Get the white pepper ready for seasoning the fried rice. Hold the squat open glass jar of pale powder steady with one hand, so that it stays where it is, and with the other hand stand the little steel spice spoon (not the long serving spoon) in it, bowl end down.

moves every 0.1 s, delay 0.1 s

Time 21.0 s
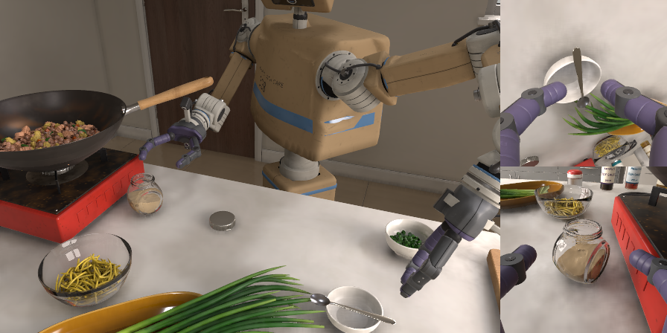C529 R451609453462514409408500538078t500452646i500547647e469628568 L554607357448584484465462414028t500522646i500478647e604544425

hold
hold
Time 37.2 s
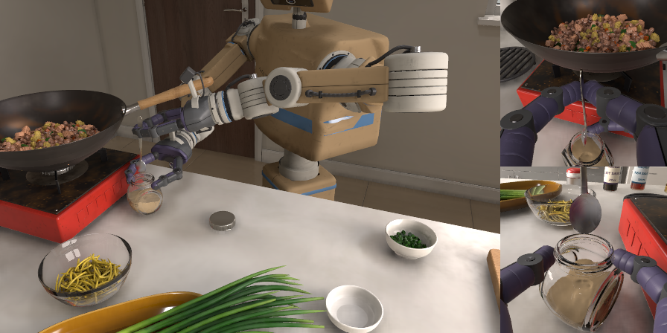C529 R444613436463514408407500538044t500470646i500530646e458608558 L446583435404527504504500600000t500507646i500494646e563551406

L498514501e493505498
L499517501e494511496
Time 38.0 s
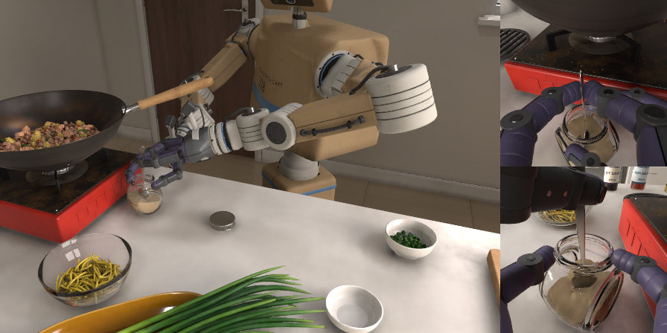C529 R444613436463514408407500538044t500470646i500530646e458608558 L445600435404528504504500600000t500507646i500494646e558556405

L500508502501500499500
L500505502
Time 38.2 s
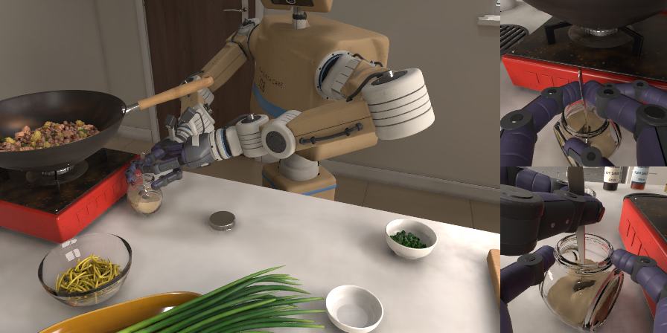C529 R444613436463514408407500538044t500470646i500530646e458608558 L445603435404528504504500600000t500507646i500494646e557558404

L500502502
hold
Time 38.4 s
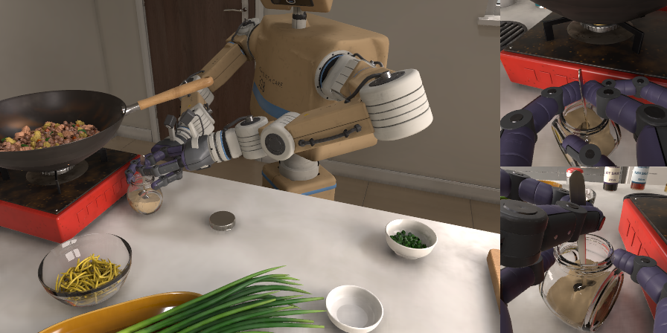C529 R444613436463514408407500538044t500470646i500530646e458608558 L445604435404529504504499600000t500507646i500494646e556559404

hold
hold
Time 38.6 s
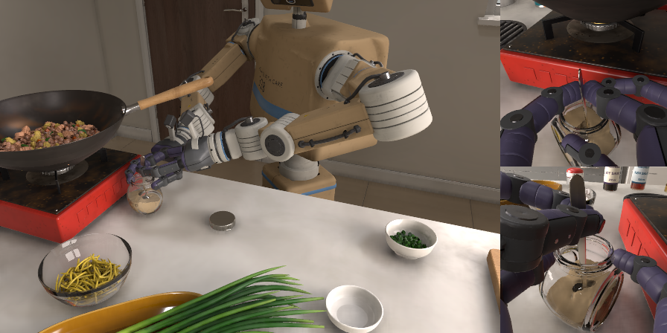C529 R444613436463514408407500538044t500470646i500530646e458608558 L445604435404529504504499600000t500507646i500494646e556559404

hold
hold
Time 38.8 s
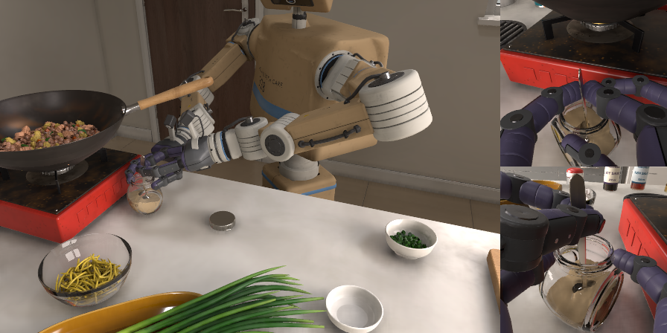C529 R444613436463514408407500538044t500470646i500530646e458608558 L445604435404529504504499600000t500507646i500494646e556559404

hold
hold
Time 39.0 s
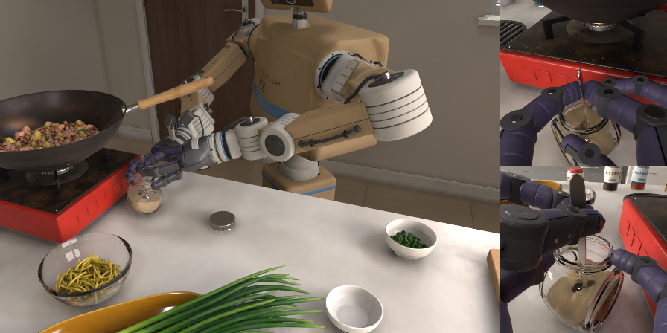C529 R444613436463514408407500538044t500470646i500530646e458608558 L445604435404529504504499600000t500507646i500494646e556559404

hold
hold
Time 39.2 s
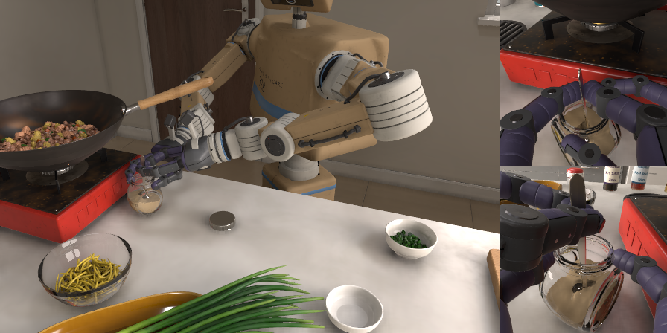C529 R444613436463514408407500538044t500470646i500530646e458608558 L445604435404528504504499600000t500507646i500494646e556559404

hold
hold
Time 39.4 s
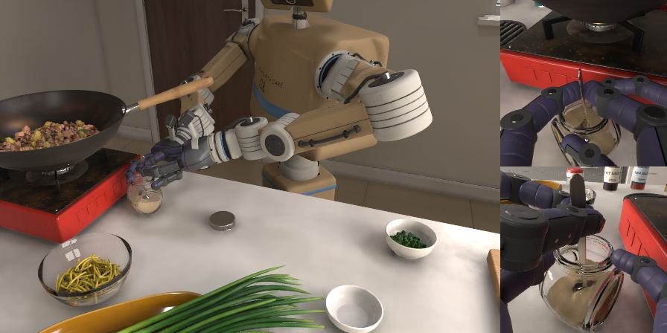C529 R444613436463514408407500538044t500470646i500530646e458608558 L445604435404528504504499600000t500507646i500494646e556559404

hold
hold
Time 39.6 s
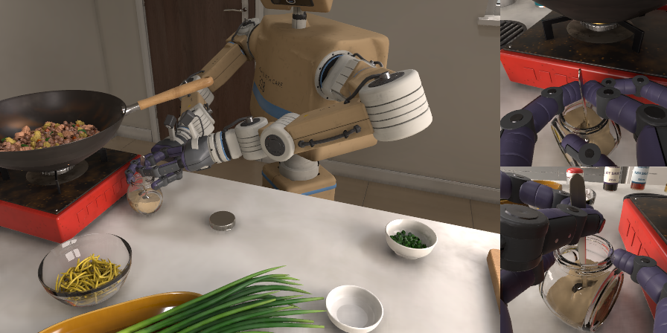C529 R444613436463514408407500538044t500470646i500530646e458608558 L445604435404528504504499600000t500507646i500494646e556559404

hold
hold
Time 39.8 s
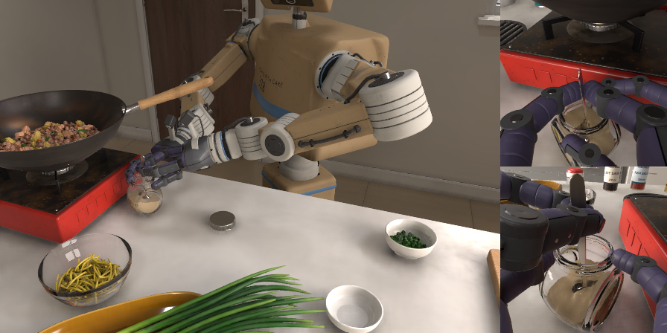C529 R444613436463514408407500538044t500470646i500530646e458608558 L445604435404528504504499600000t500507646i500494646e556559404

hold
hold
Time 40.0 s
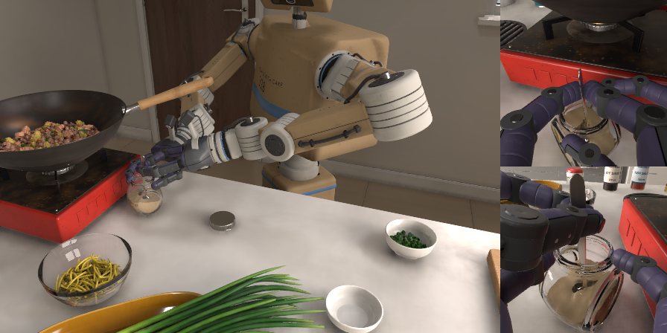C529 R444613436463514408407500538044t500470646i500530646e458608558 L445604435404528504504499600000t500507646i500494646e556559404

hold
hold
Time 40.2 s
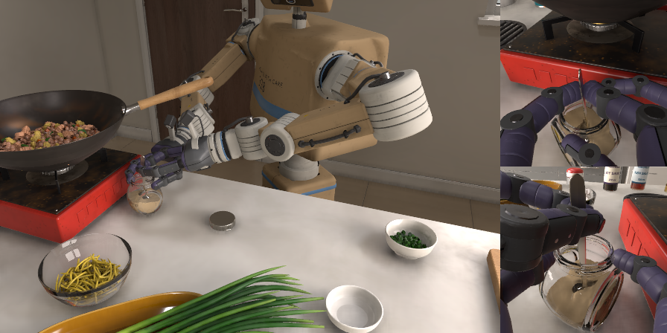C529 R444613436463514408407500538044t500470646i500530646e458608558 L445604435404528504504499600000t500507646i500494646e556559404

hold
hold
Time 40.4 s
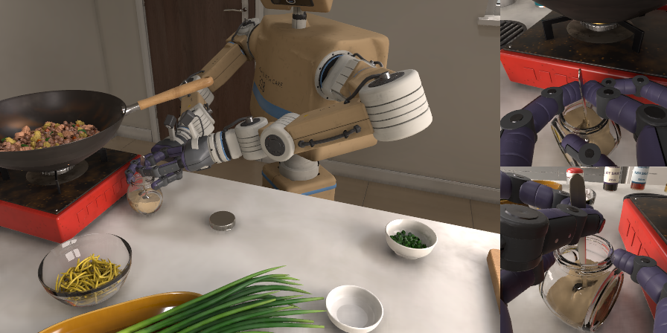C529 R444613436463514408407500538044t500470646i500530646e458608558 L445604435404528504504499600000t500507646i500494646e556559404

hold
hold
